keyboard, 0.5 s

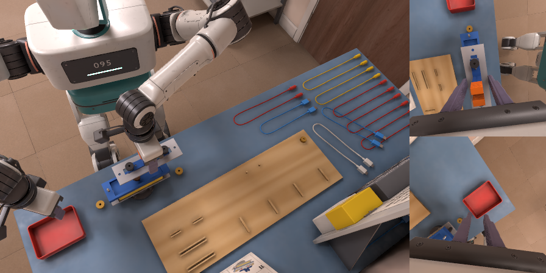R -328 790 173, 0 100 0, -97 0 25, 32. L -98 772 318, 0 100 0, -50 0 86, 57. Base. Camera 923, 7 89 45, 100 -8 0

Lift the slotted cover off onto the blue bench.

L> d89 w75 x12
